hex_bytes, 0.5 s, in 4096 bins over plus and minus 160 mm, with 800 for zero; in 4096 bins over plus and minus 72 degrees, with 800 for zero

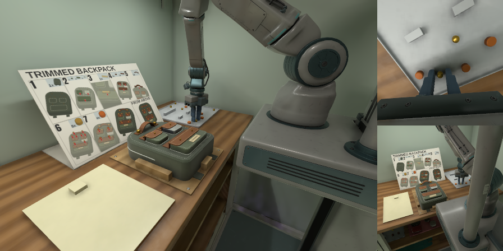R 43 305 780, 0 100 0, 77 0 64, 21. Base. Camera 324, 1 40 92, 100 -3 0

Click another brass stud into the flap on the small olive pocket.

7FA7F1757800800800FFF800800800
